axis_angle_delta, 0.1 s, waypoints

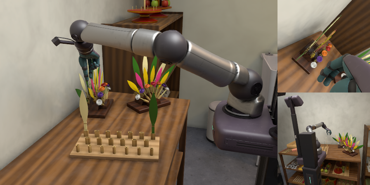R 687 14 277, -3 -2 -100, 31 -95 1, 21, tips 15 29 124, 23 64 125, 6 65 125, -10 40 67, -22 39 60. Base. Camera 155 998 619, 28 -89 -35, -96 -29 -1

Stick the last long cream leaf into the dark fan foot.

position: 0.4 5.3 -1.8; rotation: 0.08 -0.24 -0.97 6.1; gripper: 2.1; thumb: 0.0 0.0 0.0; index: -0.1 -0.1 -0.1; middle: 0.0 -0.1 -0.1; ring: 0.0 0.0 0.0; little: 0.0 0.0 0.0
base: 0.0 0.0 0.0
